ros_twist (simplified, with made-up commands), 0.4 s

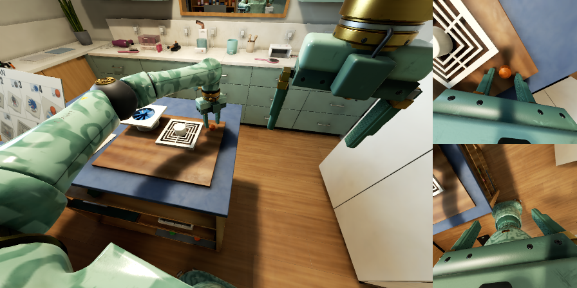R 411 -53 1108, 0 0 -100, 0 -100 0, 110. L 648 221 869, 0 -1 -100, 77 -63 0, 43. Base. Camera 190 28 1262, 64 24 -73, 35 -94 0

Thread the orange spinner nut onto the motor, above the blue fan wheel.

right_twist: {linear: {x: 0.000, y: 0.000, z: 0.000}, angular: {x: 0.00, y: 0.00, z: 0.00}}
right_gripper: {position: 0.110}
left_twist: {linear: {x: 0.000, y: 0.002, z: -0.039}, angular: {x: 0.00, y: 0.00, z: 0.00}}
left_gripper: {position: 0.043}
cmd_vel: {linear: {x: 0.000, y: 0.000}, angular: {z: 0.000}}
